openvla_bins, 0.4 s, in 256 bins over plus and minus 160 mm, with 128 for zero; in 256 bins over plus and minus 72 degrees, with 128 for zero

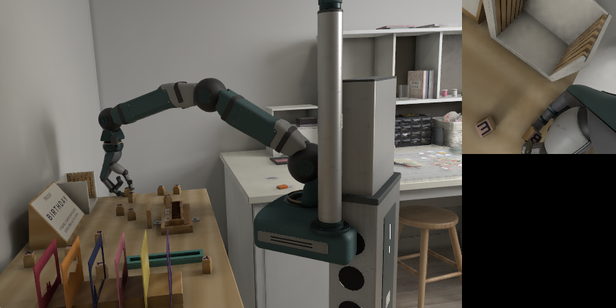R -343 120 1358, 63 76 15, -77 62 13, 10, tips 15 28 124, 16 63 125, 6 44 72. Base. Camera 1204, -4 -98 -19

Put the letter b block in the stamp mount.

128 124 127 128 128 128 0 128 128 128 128 128 128 128 128 125 128 128 128
